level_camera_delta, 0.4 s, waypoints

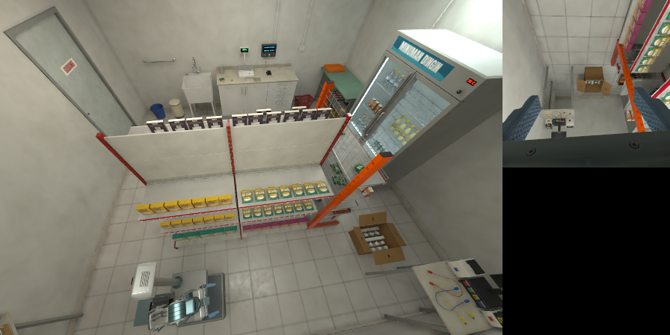R -176 1137 -58, 57 81 16, -26 0 96, 110. Base. Camera 1804, 1 82 57, 100 -2 0

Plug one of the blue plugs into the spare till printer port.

R501500500 B625500500
